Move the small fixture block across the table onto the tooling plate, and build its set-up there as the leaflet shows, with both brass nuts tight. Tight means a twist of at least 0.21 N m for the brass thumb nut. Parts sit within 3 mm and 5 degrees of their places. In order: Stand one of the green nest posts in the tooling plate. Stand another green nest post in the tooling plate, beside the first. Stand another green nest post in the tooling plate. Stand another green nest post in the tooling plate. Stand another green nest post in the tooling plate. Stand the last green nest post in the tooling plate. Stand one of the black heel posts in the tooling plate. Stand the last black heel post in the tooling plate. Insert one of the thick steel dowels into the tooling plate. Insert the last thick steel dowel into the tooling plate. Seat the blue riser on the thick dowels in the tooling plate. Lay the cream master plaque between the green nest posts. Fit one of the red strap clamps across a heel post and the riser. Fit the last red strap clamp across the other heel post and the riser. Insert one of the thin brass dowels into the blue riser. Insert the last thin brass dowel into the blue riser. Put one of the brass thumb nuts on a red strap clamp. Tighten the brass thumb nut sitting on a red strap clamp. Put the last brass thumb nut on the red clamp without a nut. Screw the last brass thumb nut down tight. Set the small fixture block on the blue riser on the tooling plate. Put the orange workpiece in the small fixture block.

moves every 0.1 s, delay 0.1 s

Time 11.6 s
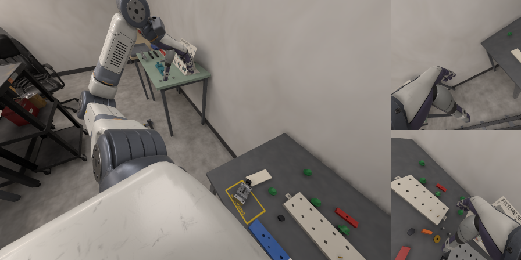C549 R632631221500600500581500558096t515488623i521606624m504606625r487607622l472604602e585584128 L481561378500600500419500442096t515512623i521394624m504394625r487393622l472396602e412573341 E555549

B494474570
B494477567
B493479562
B493482559
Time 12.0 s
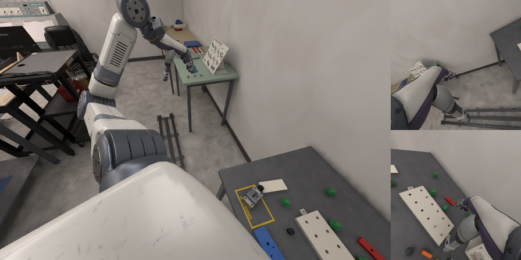C549 R633631221500600500581500558096t515488623i521606624m504606625r487607622l472604602e588584130 L481561377500600500419500442096t515512623i521394624m504394625r487393622l472396602e410573338 E555549

B493484554
B493487550
B493489545
B495490542
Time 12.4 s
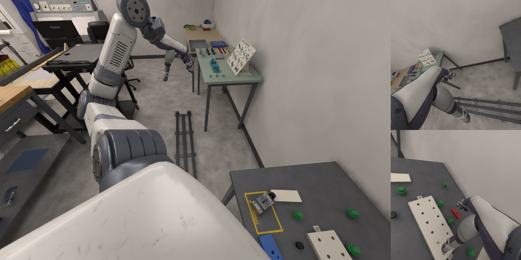C549 R633631221500600500581500558096t515488623i521606624m504606625r487607622l472604602e585584128 L481561378500600500419500442096t515512623i521394624m504394625r487393622l472396602e412573341 E555549

B495491537
B495494531
B496495527
B498496522
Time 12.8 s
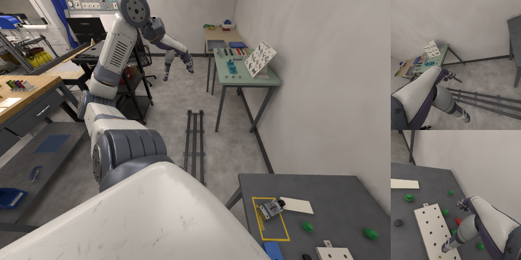C549 R632631221500600500581500558096t515488623i521606624m504606625r487607622l472604602e585584128 L481561377500600500419500442096t515512623i521394624m504394625r487393622l472396602e412573341 E555549

B498497516
B498498511
B499499506
hold
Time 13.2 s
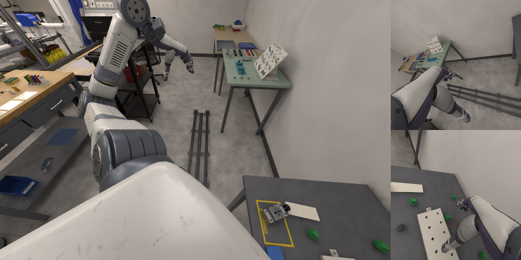C549 R633631221500600500581500558096t515488623i521606624m504606625r487607622l472604602e585584128 L481561377500600500419500442096t515512623i521394624m504394625r487393622l472396602e412573341 E555549

hold
hold
E499500
E487500
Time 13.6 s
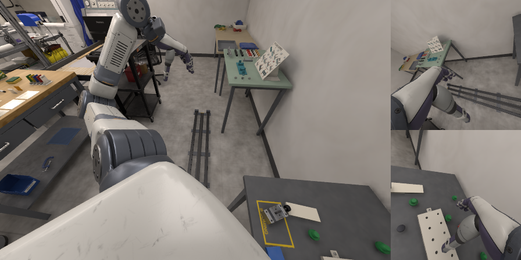C549 R633631221500600500581500558096t515488623i521606624m504606625r487607622l472604602e585584128 L481561377500600500419500442096t515512623i521394624m504394625r487393622l472396602e412573341 E555549

E465500
E435501
E405501
E377502
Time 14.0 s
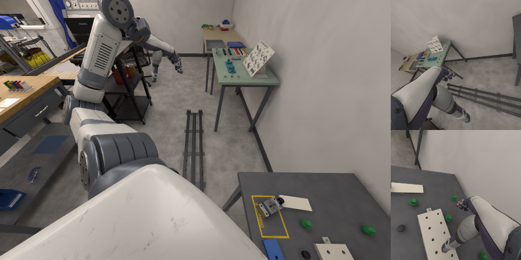C549 R633631236500600500574500567096t515488623i521606624m504606625r487607622l472604602e596584139 L465561375500600500426500433096t515512623i521394624m504394625r487393622l472396602e401573331 E548549

E355502
E339502
E331502
E331502
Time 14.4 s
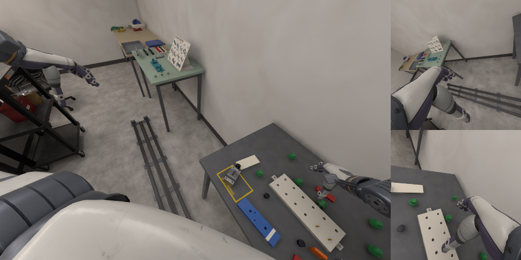C550 R616631298500600500535500594096t515488623i521606624m504606625r487607622l472604602e628584194 L404561344500600500464500407096t515512623i521394624m504394625r487393622l472396602e367573275 E521549

E338502
E352502
E373501
E401501
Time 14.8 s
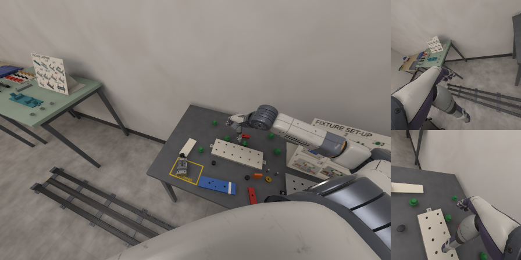C550 R546631359500600500466500594096t515488623i521606624m504606625r487607622l472604602e623584287 L354561256500600500533500406096t515512623i521394624m504394625r487393622l472396602e371573180 E481550

E433501
hold
hold
hold
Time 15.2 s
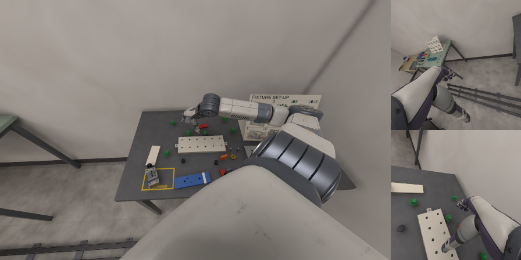C551 R490631367500600500430500572096t515488623i521606624m504606625r487607622l472604602e589584334 L358560194500600500570500428096t515512623i521394624m504394625r487393622l472396602e404573132 E456550

hold
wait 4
Ri501500500r500493501l500499501
Ri502500500m501500500r500467498l502482507
Ri502500500m502500500r502439474l505451500
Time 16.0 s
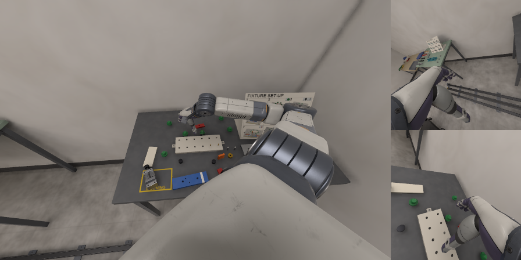C551 R487631367500600500429500570096t515488623i521606624m504606625r487605622l472604602e587584336 L358560192500600500571500430096t515512623i521394624m504394625r487393622l472396602e406573130 E455550

Rm502500500r502446453l507438474
Rr504471452l505458454
hold
Rr500499492l501500481
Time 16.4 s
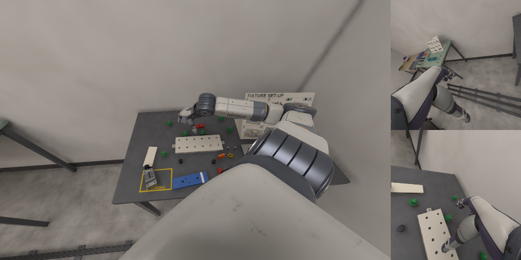C551 R487631367500600500429500570096t515488623i523606624m506606625r490542586l477543591e587584336 L358560192500600500571500430096t515512623i521394624m504394625r487393622l472396602e406573130 E455550

Rr500500495
R503501503500501500500t500510501i500486501m500489500l500500496
R508503508500504500500t500512501i500485501m500488500l500500498
R516506517500508500500t500514501i501487500m500488500
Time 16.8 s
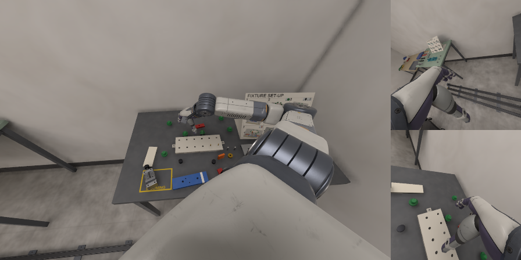C551 R487631368500600500429500571096t515490624i523602625m506604625r490540567l479539561e587583336 L358560192500600500571500430096t515512623i521394624m504394625r487393622l472396602e406573130 E455550

R525509526500512500500t500512500i501489500m500488500
R533512534500515500500t500512500i500488500m500488500
R537514538500517500500t500512500i500488500m500488500
R539515540500518500500t500511500i500494500m500488500
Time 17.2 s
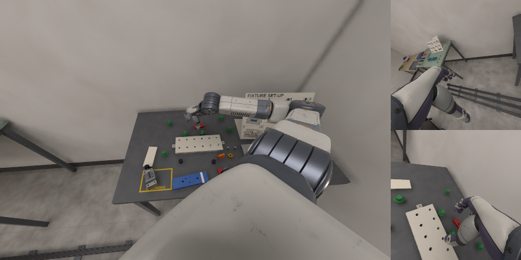C551 R496634377500600500440500580062t515507624i524583626m506587625r490540566l479539560e591579334 L358560192500600500571500430096t515512623i521394624m504394625r487393622l472396602e406573130 E455550

R539515540500518500500t500509500i500495500m500495500
R539516540500519500500t500502500i500496500m500495500
R539517540501519500500t500503500m500497500
R538518540501518499500
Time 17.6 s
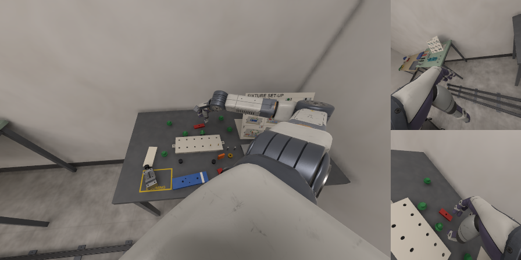C551 R509639390500600499458500591043t515518624i524576625m506577625r490540566l479539560e594578332 L358560192500600500571500430096t515512623i521394624m504394625r487393622l472396602e406573130 E455550

R538519539500518499500t501511498i499495499m500495498r500501498l500500498
R538519540500518499500t500502500i500499500m500498500r500500499l501500500
R537520539501518500500t500499500i500501500m500500501r500500501
R538521539501518500500m500502501r500500501l500500501
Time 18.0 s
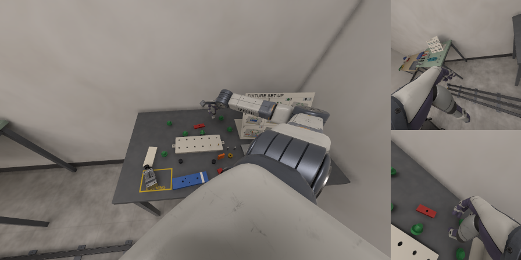C551 R526647408500600499485501599031t516525624i523571625m506571624r490540565l479539559e592583331 L358560192500600500571500430096t515512623i521394624m504394625r487393622l472396602e406573130 E455550

R537521538501517500500
R535522536500516499500
R530526532500514499500
R520528522501510499500
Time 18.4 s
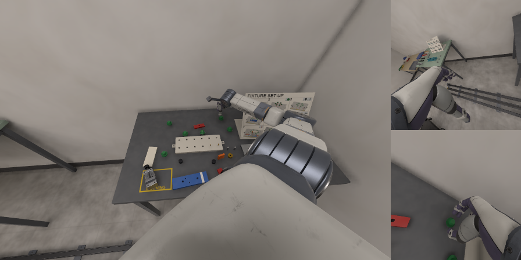C551 R540655423500600500508501600037t515521624i524573625m506573625r490540566l478539560e586591332 L358560192500600500571500430096t515512623i521394624m504394625r487393622l472396602e406573130 E455550

R510526511501505500500
R502519503
R500509500
hold
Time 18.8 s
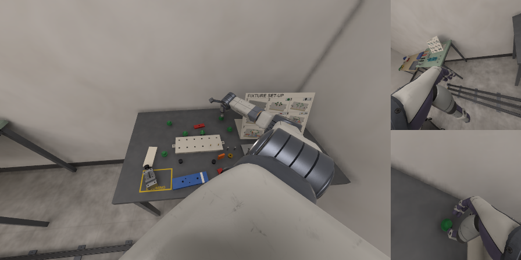C551 R546665429500600499517501599037t515521624i524573625m506573625r490540566l478539560e580597333 L358560192500600500571500430096t515512623i521394624m504394625r487393622l472396602e406573130 E455550

hold
hold
hold
Re497506498
Re493514494
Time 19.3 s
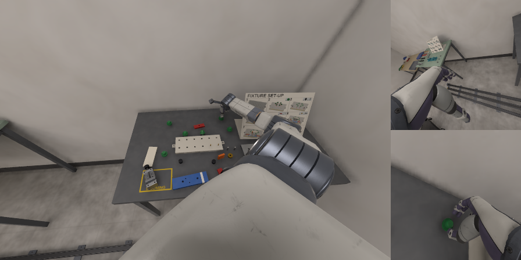C551 R546666429500600500517500599037t515521624i524573625m506573625r490540566l478539560e580597333 L358560192500600500571500430096t515512623i521394624m504394625r487393622l472396602e406573130 E455550

Re489521490
Re486524490
Re484523490
Re487517493
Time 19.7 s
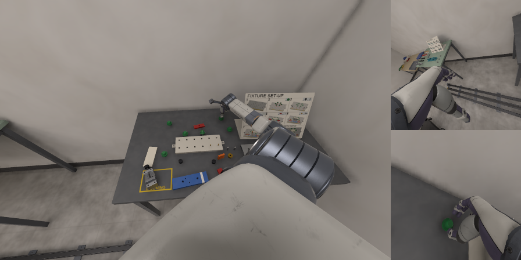C551 R546666429500600500517500599037t515521624i524573625m506573625r490540566l478539560e576604330 L358561192500600500571500430096t515512623i521394624m504394625r487393622l472396602e406573130 E455550

hold
hold
hold
R501507500500501499500
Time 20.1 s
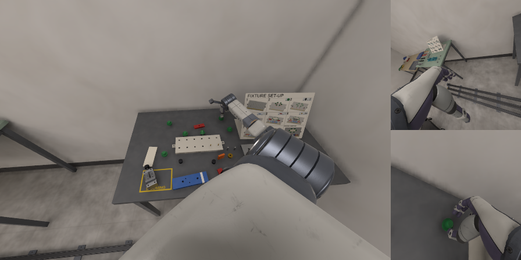C551 R546666429500600500517500599037t515521624i524573625m506573625r490540566l478539560e573608328 L358561192500600500571500430096t515512623i521394624m504394625r487393622l472396602e406573130 E455550

R501513499
R501518499
R501516500
R500511500
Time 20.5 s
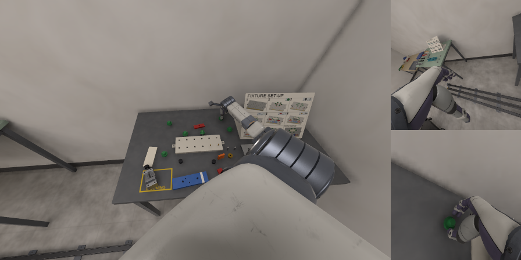C551 R546671428501600500518500598037t515521624i524573625m506573625r490540566l478539560e572610328 L358561192500600500571500430096t515512623i521394624m504394625r487393622l472396602e406573130 E455550

hold
hold
R500500500t500505500i500495500m500495500
hold
Rt500505500i500495500m500495500
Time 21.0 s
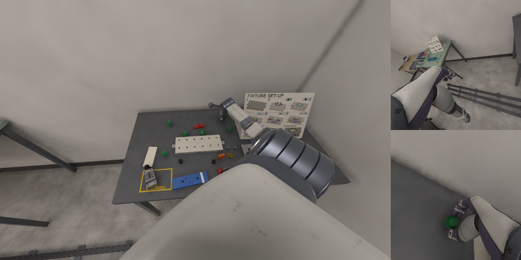C551 R546673428501600500518500598036t515522624i524572625m506572625r490540566l478539560e571610328 L358561192500600500571500430096t515512623i521394624m504394625r487393622l472396602e406573130 E455550

Rt500504500i500495500m500495500
Ri500495500m500495500
Rt500503500i500495500m500495500
Rt500499500i500495500m500500499
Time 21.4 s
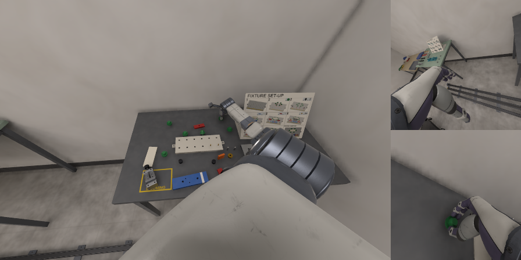C551 R546673428501600500518500598024t515527624i524565625m506566626r490540566l478539560e571610327 L358561192500600500571500430096t515512623i521394624m504394625r487393622l472396602e406573130 E455550

Ri500495500
Rt500501500i500499500m500498499
Rt500507499i500499499m500496499r500500499
Rt501511498i499498499m500495499r500500497l501500497
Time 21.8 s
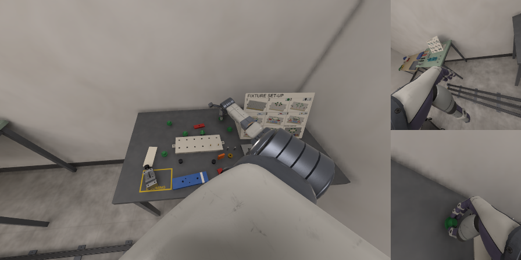C551 R546673429501600500518500598023t515525624i524561626m506566625r490540566l478539560e571610328 L358561192500600500571500430096t515512623i521394624m504394625r487393622l472396602e406573130 E455550

Rt501507498
Ri499494499r500500497
Rt501506499i499493498m500497500r500500497l501500497
hold
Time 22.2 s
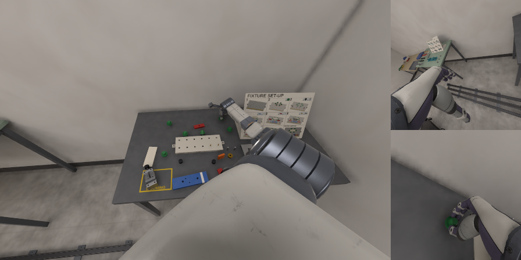C551 R546673429501600500518500598019t515529624i524563626m506562624r490540563l479539557e571610328 L358561192500600500571500430096t515512623i521394624m504394625r487393622l472396602e406573130 E455550

Rr500500497
Rr500500497l500500498
Rt501508498
hold
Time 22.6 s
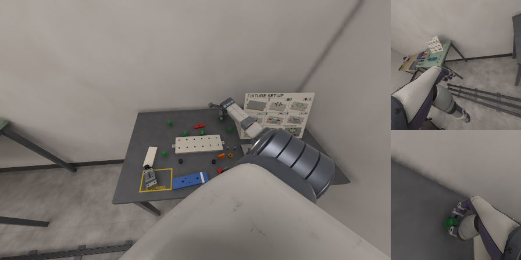C551 R546673429501600500518500598018t515528624i524562626m506561625r490540560l479539554e571610328 L358561192500600500571500430096t515512623i521394624m504394625r487393622l472396602e406573130 E455550

Rr500501499l500501499
hold
hold
R500495500m500498499r499501499l500501499
R500489500
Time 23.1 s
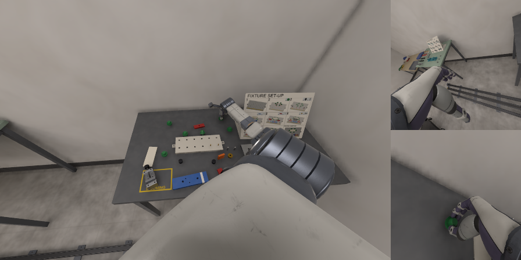C551 R546673429501600500518500598018t515529624i524563626m506561625r490541558l479540553e571610328 L358561192500600500571500430096t515512623i521394624m504394625r487393622l472396602e406573130 E455550

R500484500
R500483500t501507498r500501499
R500478499
R501473496500501500500
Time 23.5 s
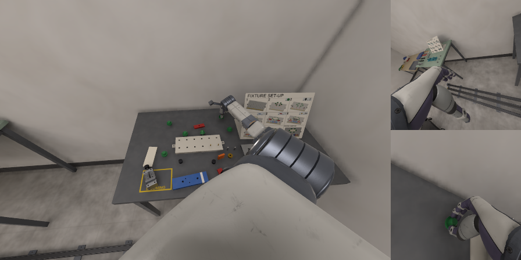C551 R546667428501600500518500598018t515529624i524563626m506561625r490542557l478541552e572609327 L358561192500600500571500430096t515512623i521394624m504394625r487393622l472396602e406573130 E455550

R504475479500504500500
R507483460500506500500
R510491445500508500500
R511494441500510500500t501509498i499493498m500497499r500501499l500501499
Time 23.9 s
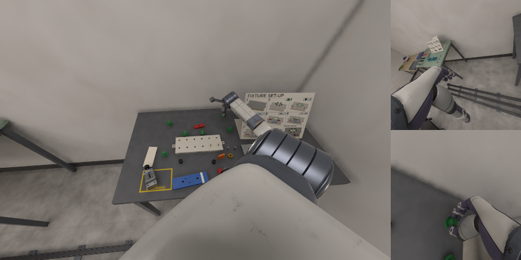C551 R548659421501600500522500598018t516528624i524562626m506561625r490542557l478541552e580608322 L358561192500600500571500430096t515512623i521394624m504394625r487393622l472396602e406573129 E455550

R512497439499510500500t501510498
R511498439499510500500i499492497m500497498
R511499440499510500500
R512498440499510500500e514505451
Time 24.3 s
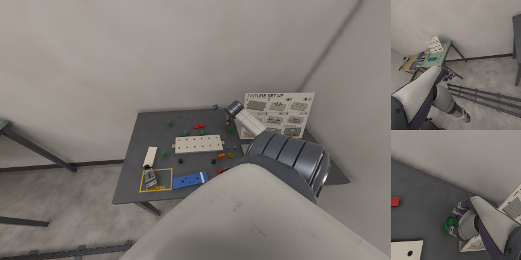C551 R552656398501600501534499594018t516529624i524562626m506561625r490543556l478542551e589612304 L358561192500600500571500430096t515512623i521394624m504394625r487393622l472396602e406573130 E455550

R512498439499510500500e513502450
R512498440499510500500e510501449
R514499440499511500500e506499446
R519498442499512500500e505496444
